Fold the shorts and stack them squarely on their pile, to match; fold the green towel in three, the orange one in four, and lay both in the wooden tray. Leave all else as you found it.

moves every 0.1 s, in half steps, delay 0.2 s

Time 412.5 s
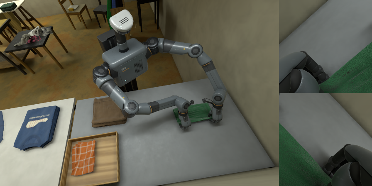C556 R563745340493598519534520408011t517530624i525559625m506555625r487555621e470672336 L612747348498598520488480597011t517471625i524445626m506443626r486441621e579650430

Ri499492499m500493499 Lt500493498i500502499m500503498r501506500
Rt500505499i500495499m500498499 L504506505t502479495i499509497m500505497r501507500
Rt501521495i499490496m500495497 Lt503467489i499517493m500509495
Rt503534488i499484492m500491495 Lt505460482i498522489m500512493
R497508501t505543481i498479489m500487493 L502508501t505462483i498522489m500511494
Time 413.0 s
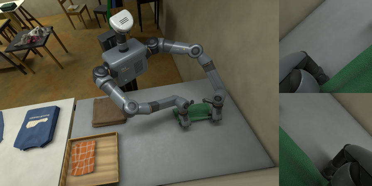C556 R563745340493598520534521408009t517527625i524552625m506551626r487548621e470672336 L612747349498598521488479597005t517470624i524449625m506447625r487450621e579650430

Rt505542481
Lt505463483i498523489
Lm500512494
Lt505463482i498524488
Ri498477489m500486493 Lt505462482
R499506497 L503506502m500513493
R499502497497500501500 L503502502498500499500i498524488
R498496499496500500500i498476489 L502496504496500500500
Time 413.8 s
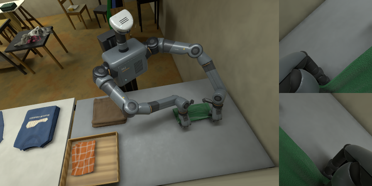C556 R563745341493598520534521408005t517531624i524553625m506551626r487548621e470672336 L612747349498598521488479597002t517467624i524449625m506448625r487452621e579649430

R497490501494500499500t505541481 L502490504493500500500
R496484502492500498500 L501482505491500499500
R497476505489500498500m500486492 L503476507489500498500
R499474506489500498500 L502472508489500498500
R498474508490500496500i498476488 L501472510489500498500
